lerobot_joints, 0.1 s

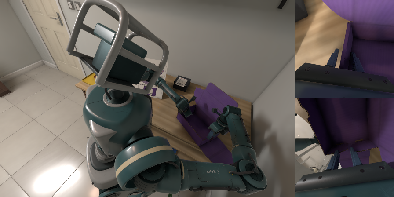R joints 81 27 -89 79 88 -90 -41, 503 -128 80, -13 0 -99, 99 5 -13, 33. L joints 66 27 -91 102 32 -91 77, 506 113 32, 54 23 -81, 4 -97 -24, 37. Torso joints 323. Base. Camera -11 -340 776, 29 65 -71, 92 -38 3
{"right_j1.pos": 80.5, "right_j2.pos": 26.8, "right_j3.pos": -88.7, "right_j4.pos": 78.7, "right_j5.pos": 88.3, "right_j6.pos": -90.2, "right_j7.pos": -40.8, "right_grip.pos": 30, "left_j1.pos": 66.2, "left_j2.pos": 26.8, "left_j3.pos": -90.9, "left_j4.pos": 102.3, "left_j5.pos": 31.6, "left_j6.pos": -90.5, "left_j7.pos": 77.4, "left_grip.pos": 34, "t1.pos": 323.3, "forward.pos": 0.0, "left.pos": 0.0, "turn_left.pos": 0.0}

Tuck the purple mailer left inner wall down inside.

{"right_j1.pos": 79.9, "right_j2.pos": 26.5, "right_j3.pos": -89.0, "right_j4.pos": 77.9, "right_j5.pos": 88.1, "right_j6.pos": -89.7, "right_j7.pos": -41.3, "right_grip.pos": 31, "left_j1.pos": 65.5, "left_j2.pos": 26.6, "left_j3.pos": -91.5, "left_j4.pos": 101.5, "left_j5.pos": 30.9, "left_j6.pos": -89.8, "left_j7.pos": 77.4, "left_grip.pos": 34, "t1.pos": 322.7, "forward.pos": 0.0, "left.pos": 0.1, "turn_left.pos": 0.0}
